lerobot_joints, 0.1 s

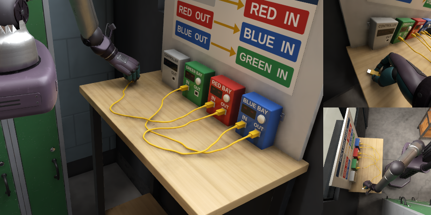R joints -58 70 -2 82 102 -39 -5, 484 417 896, 27 32 -91, 75 -66 0, 3, tips 15 33 124, 16 58 125, 6 44 72, -10 40 64, -21 40 57. Torso joints 851. Base. Camera 90 -689 1413, 38 79 -48, 91 -41 5
{"j1.pos": -58.0, "j2.pos": 69.7, "j3.pos": -1.9, "j4.pos": 82.1, "j5.pos": 102.3, "j6.pos": -39.3, "j7.pos": -4.8, "grip.pos": 3, "thumb_x.pos": 15.3, "thumb_y.pos": 33.2, "thumb_z.pos": 124.2, "index_x.pos": 16.0, "index_y.pos": 57.8, "index_z.pos": 125.2, "middle_x.pos": 6.1, "middle_y.pos": 44.1, "middle_z.pos": 71.6, "ring_x.pos": -10.1, "ring_y.pos": 40.1, "ring_z.pos": 63.6, "little_x.pos": -21.3, "little_y.pos": 39.6, "little_z.pos": 57.4, "t1.pos": 851.1, "forward.pos": 0.0, "left.pos": 0.0, "turn_left.pos": 0.0}

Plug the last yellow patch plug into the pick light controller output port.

{"j1.pos": -57.4, "j2.pos": 66.7, "j3.pos": -0.9, "j4.pos": 83.8, "j5.pos": 104.1, "j6.pos": -40.9, "j7.pos": -6.5, "grip.pos": 0, "thumb_x.pos": 19.2, "thumb_y.pos": 63.2, "thumb_z.pos": 110.4, "index_x.pos": 21.9, "index_y.pos": 29.5, "index_z.pos": 110.5, "middle_x.pos": 6.1, "middle_y.pos": 44.1, "middle_z.pos": 68.7, "ring_x.pos": -10.1, "ring_y.pos": 40.1, "ring_z.pos": 60.6, "little_x.pos": -20.2, "little_y.pos": 39.5, "little_z.pos": 55.8, "t1.pos": 851.1, "forward.pos": 0.0, "left.pos": -0.1, "turn_left.pos": 0.0}
